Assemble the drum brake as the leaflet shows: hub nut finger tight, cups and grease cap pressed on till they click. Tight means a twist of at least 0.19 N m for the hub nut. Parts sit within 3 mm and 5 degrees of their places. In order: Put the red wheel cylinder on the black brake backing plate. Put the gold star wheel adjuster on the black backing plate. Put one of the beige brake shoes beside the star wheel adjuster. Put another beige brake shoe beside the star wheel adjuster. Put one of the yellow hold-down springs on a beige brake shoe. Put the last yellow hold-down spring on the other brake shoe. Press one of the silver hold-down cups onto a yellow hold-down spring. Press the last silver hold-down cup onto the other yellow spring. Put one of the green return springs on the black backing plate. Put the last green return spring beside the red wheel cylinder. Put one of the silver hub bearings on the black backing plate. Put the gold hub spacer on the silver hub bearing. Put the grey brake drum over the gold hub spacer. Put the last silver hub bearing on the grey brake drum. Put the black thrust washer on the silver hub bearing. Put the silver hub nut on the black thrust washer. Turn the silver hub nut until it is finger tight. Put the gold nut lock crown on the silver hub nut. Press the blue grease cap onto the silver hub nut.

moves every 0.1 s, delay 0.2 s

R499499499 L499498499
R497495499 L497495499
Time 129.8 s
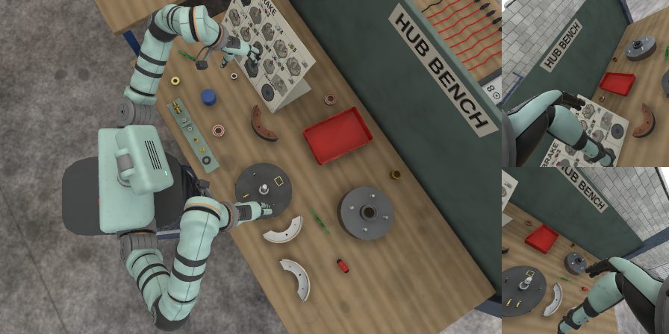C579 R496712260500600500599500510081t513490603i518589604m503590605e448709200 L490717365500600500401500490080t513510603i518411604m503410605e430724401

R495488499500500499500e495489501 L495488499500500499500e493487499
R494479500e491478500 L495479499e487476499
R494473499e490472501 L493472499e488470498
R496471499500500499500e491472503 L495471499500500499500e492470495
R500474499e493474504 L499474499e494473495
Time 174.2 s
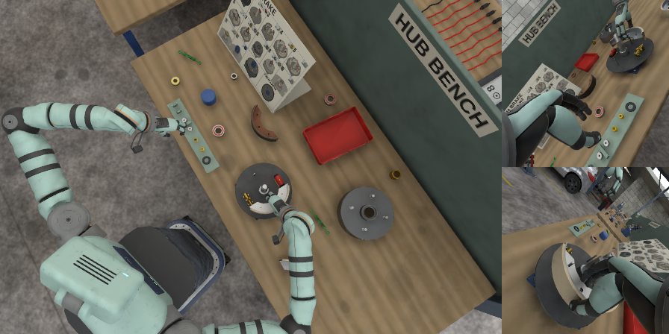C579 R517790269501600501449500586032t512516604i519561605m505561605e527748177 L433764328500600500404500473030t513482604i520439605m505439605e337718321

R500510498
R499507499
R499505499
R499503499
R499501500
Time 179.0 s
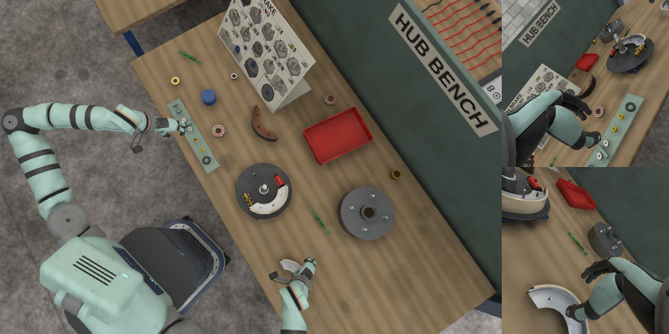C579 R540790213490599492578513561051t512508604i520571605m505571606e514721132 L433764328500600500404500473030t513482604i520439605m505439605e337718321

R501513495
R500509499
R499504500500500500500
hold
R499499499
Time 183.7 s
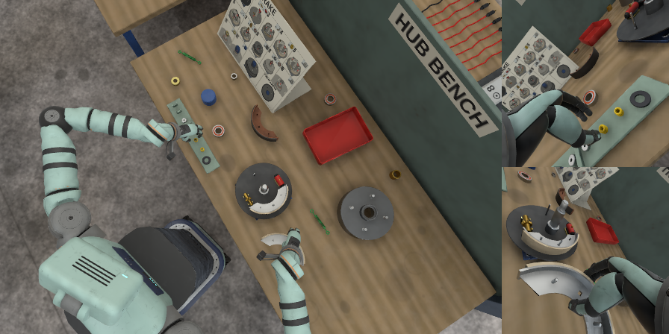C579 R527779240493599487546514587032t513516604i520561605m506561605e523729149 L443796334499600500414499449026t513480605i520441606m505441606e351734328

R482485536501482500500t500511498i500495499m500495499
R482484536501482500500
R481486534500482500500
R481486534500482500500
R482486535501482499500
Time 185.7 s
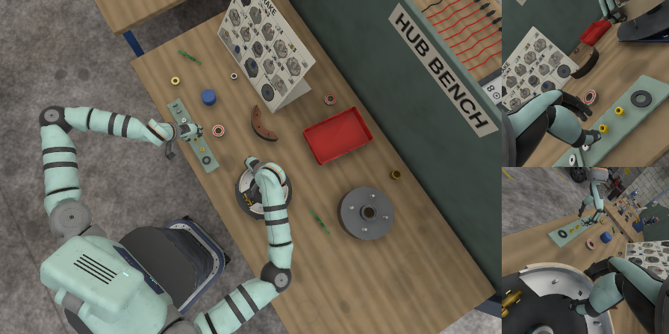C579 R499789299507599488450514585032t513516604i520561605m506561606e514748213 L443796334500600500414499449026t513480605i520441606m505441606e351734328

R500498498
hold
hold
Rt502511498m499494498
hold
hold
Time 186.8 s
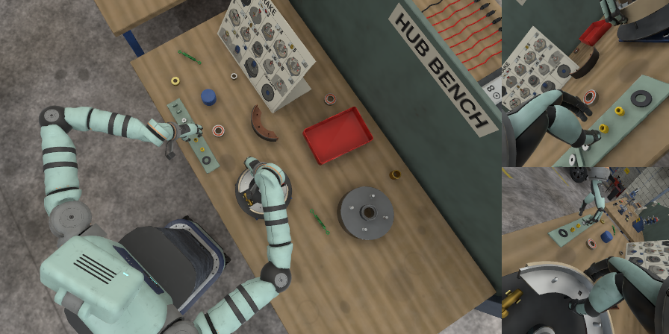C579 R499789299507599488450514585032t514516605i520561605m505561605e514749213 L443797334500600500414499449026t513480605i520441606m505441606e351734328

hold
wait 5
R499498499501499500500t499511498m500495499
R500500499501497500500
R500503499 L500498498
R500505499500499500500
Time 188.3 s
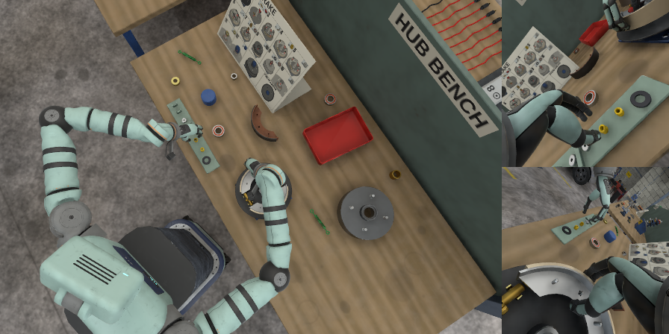C579 R500794299507599489447513584032t512516604i520561605m505561606e514752213 L443796334500600500414499449026t513480605i520441606m505441606e351734328

hold
hold
R499497499501500500500
Rt502511498
hold
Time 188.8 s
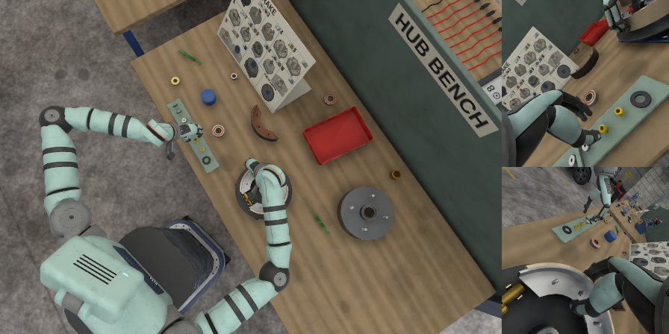C579 R500795299507599489447513584032t512516604i520561605m505561606e514753213 L443796334499600500414499449026t513480605i520441606m505441606e351734328

R499498499500501499500
hold
R499497499501501500500
R499497499501501500500
R499498499
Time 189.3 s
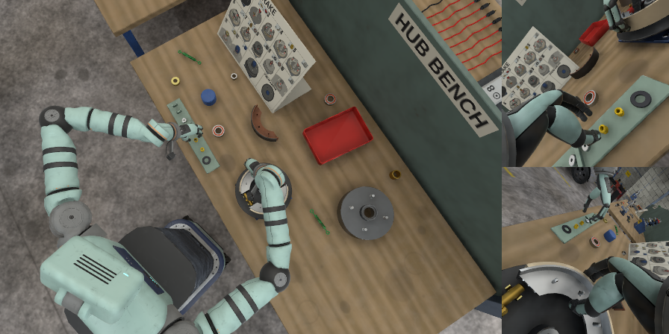C579 R500795299508599489448513584032t513516605i520561605m505560606e514753213 L443796334499600500414499449026t513480605i520441606m505441606e351734328

R499500499
R499503499501501500500
R499504499
R499504498
R500503498
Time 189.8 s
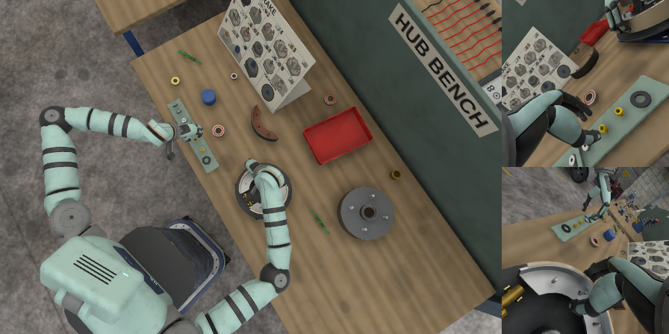C579 R500796299507599491449512585032t514516605i520560605m505560606e514754212 L443796334499600500414499449026t513480605i520441606m505441606e351734328

R500501498
hold
Rt499512498
hold
hold
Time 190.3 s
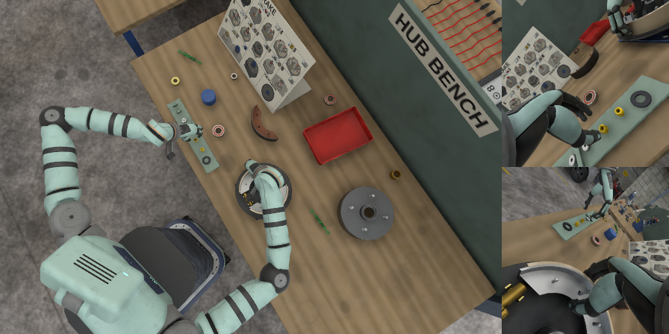C579 R500798299507599491449512585032t514516605i520561605m505560606e514755211 L443796334500600500414499449026t513480605i520441606m505441606e351734328

R500498499t500506499i500498500m500497499
Rt501500500i500499500m500499500
Rt501499500i500501500m500501500
Rt501498500i500502500m500501500
Rt500498500i500502500m500502500
Rt500497500i500503500m500503500
Rt500495500i500506500m500507500
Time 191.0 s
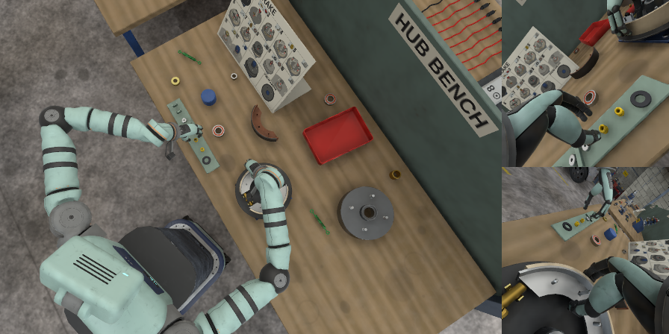C579 R500798299507599491449512585036t513514605i520563605m505562606e514755212 L443796334500600500414499449026t513480605i520441606m505441606e351734328

Rt500496500m500506499
hold
hold
hold
hold
R500488498 L500506499
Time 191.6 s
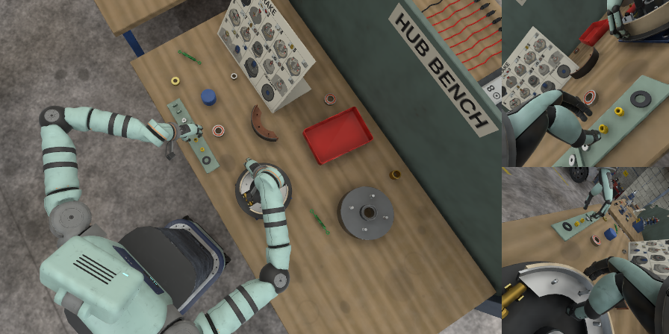C579 R500798299507599491449512585047t513509605i520568605m505569605e514755212 L443796334500600500414499449026t513480605i520441606m505441606e351734328

R500477498 L500513499
R499470498 L499516499
R499466498 L499515499
R500465499 L500512498
R500465498 L500509498t500495500i500504500m500503500
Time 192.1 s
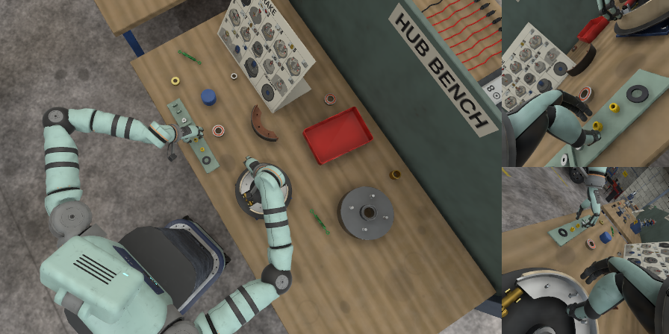C579 R499786299508599491449512585047t513509605i520569605m505569605e515749212 L443803334499600500414499449026t513480605i520441606m505441606e352738328

R501464495500501500500 L500504499t500493500i500506500m500506500
R503464490500503500500 Li500506500
R507467481501507501500 Lt500494500i500506500m500506500
R511471473501510501500 Lt500495500i500506500m500506500
R514480464501513501500 Lt500494500i500506500m500506500
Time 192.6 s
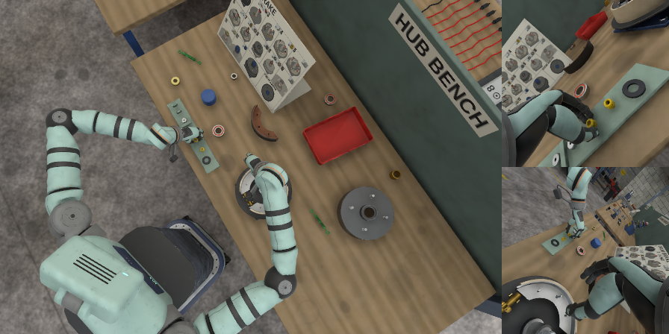C579 R500770296507599491452511587047t513509605i520569605m505569605e517740211 L443806334500600500414499449014t513474605i520447606m505446606e352740328

R516490458502515502500 Lt500497499i500502499m500501499
R518496456502516502500 Lt500492497i499503498m500502498
R518499455502517501500 Lt501488495i499504498m500504497
R518500454502517501500 Lt501488495i499505498m500505497
R518500454502517502500 Lt501489496i499506498
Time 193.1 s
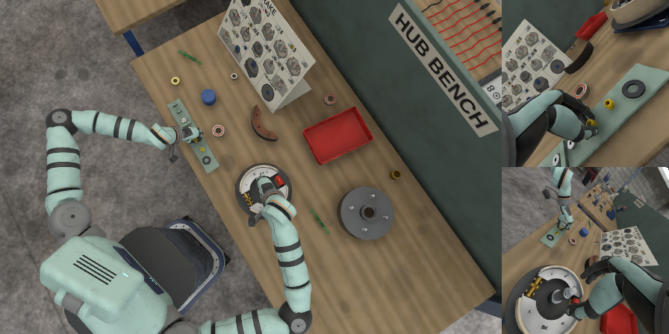C579 R510763274503600494481506598047t513509605i520569605m505569605e527734183 L443806334500600500414499449009t513471605i520450605m505449605e352740328

R518500455502517501500 Lt501490497m500506498
R517500455502517501500
R516500457502516501500
R515500461501514500500
R512500470501511500500
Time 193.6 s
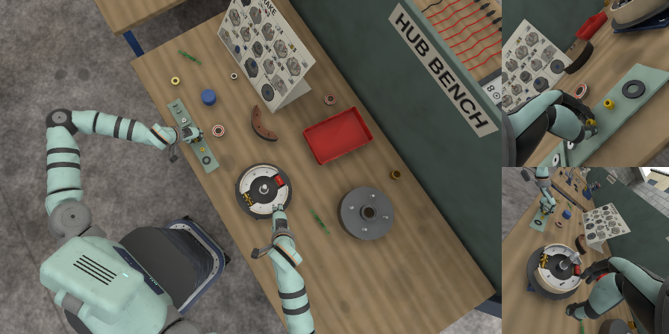C579 R518763252500600499510501600047t513509605i520569605m505569605e526731160 L443806334500600500414499449009t513471604i520450605m506449605e352740328

R508500480501508500500
R503500490
hold
hold
hold
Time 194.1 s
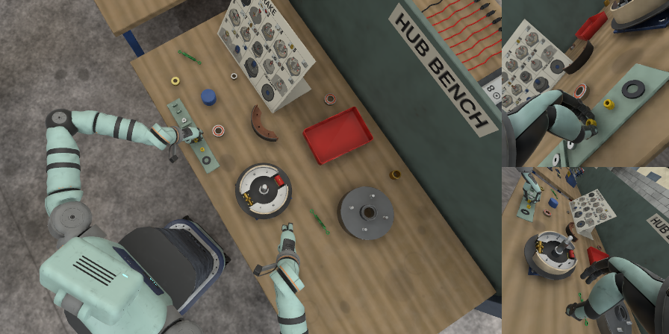C579 R523764240501600501524499597047t513509605i520569605m505569605e521725144 L443806334499600500414499449009t513471604i520450605m506449605e352740328

hold
hold
hold
L499499500
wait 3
L499488499
L500477498
L507471494
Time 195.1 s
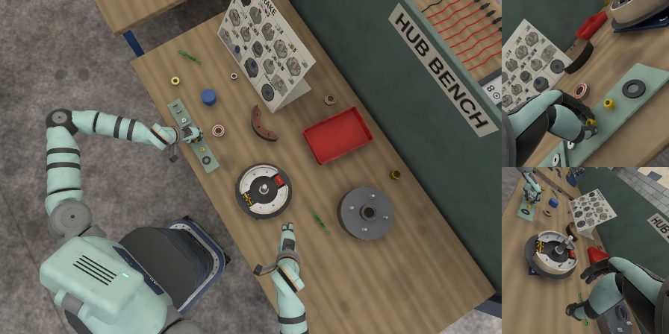C579 R523764240500600500524500597047t513509605i520569605m505569605e521725144 L443806334499600500414499449009t513471604i520450605m506449605e352739328

L516471489500502500500t502489496
L527478482500503500500
L536485476500504500500e538500504
L541489474500504500500e543502503
L541490473500504500500e543504501
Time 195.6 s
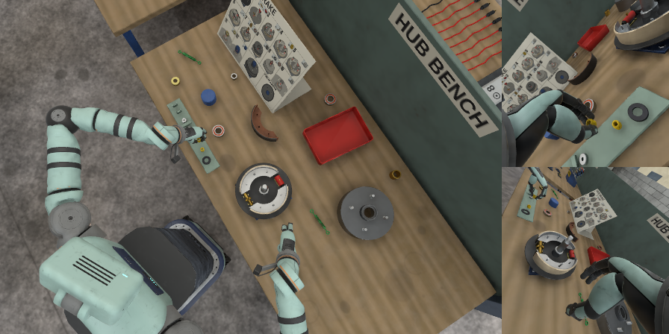C579 R523764240501600500524499597047t513509605i520569605m505569605e521725144 L450794329500600500413499451009t513471604i520450605m506449605e357736329

L540490473501504499500e544504498
L540489473501504499500
L540490473500504500500
L540490473500504500500
L540490474500504499500
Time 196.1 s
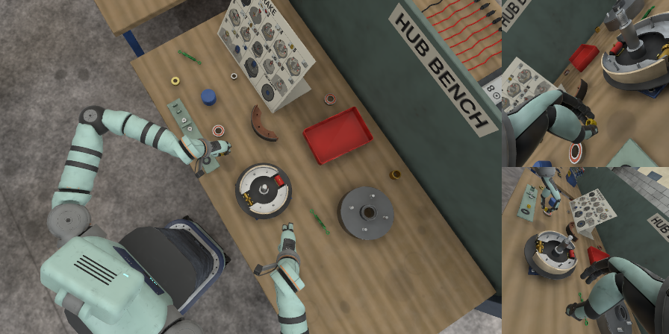C579 R523764240501600500524500597047t513509605i520569605m505569605e521725144 L473789315499600500409499458009t514471604i520450605m506449605e381736329

L538490475500504499500
L534491477500504499500
L528493481500503499500
L517499488
L508504494500501499500
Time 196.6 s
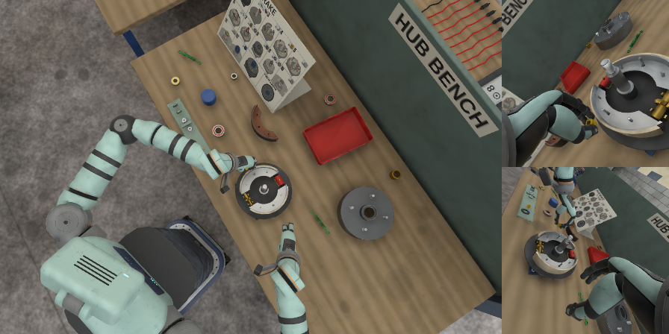C579 R523764240500600500524500597047t513509605i520569605m505569605e521725144 L496784300499600500406499465009t514471604i520450605m506449605e407736319

L502505498
L499503500
hold
hold
hold
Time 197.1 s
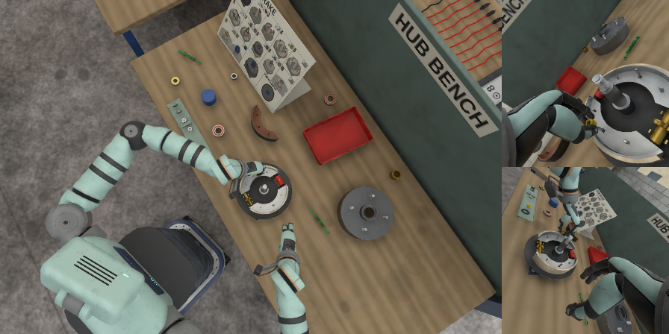C579 R523764240500600500524499597047t513509605i520569605m505569605e521725144 L500786297499600500406499466009t514471604i520450605m506449605e409738318

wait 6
L498499500
hold
hold
hold
L498500500500500498500t501490497m499506497
L497502501500500497500
L497505501
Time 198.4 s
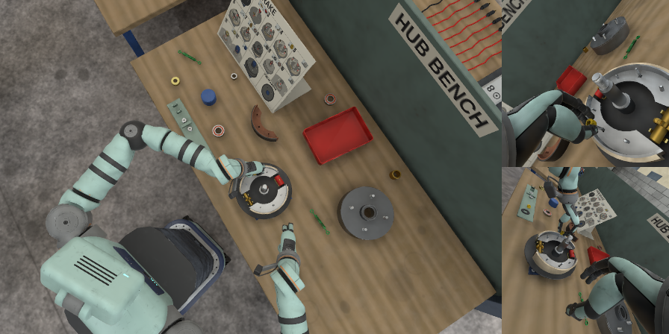C579 R523764240500600500524499597047t513509605i520569605m505569605e521725144 L500786297500600500406500466009t514471604i520450605m506449605e409738318

L498507500500500499500
L498509499
L498511499
L499510500
L499507500
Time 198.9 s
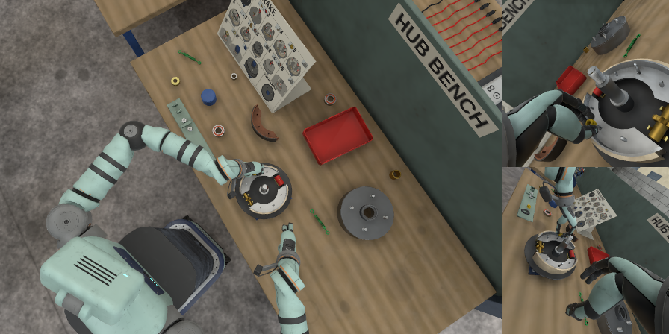C579 R523764240500600500524499597047t513509605i520569605m505569605e521725144 L500791298502600500406502466008t514471604i520450605m505450605e408742318

L498503500
hold
hold
Lt500492498i499504499m500504499
Lt500497500i500501500m500501500
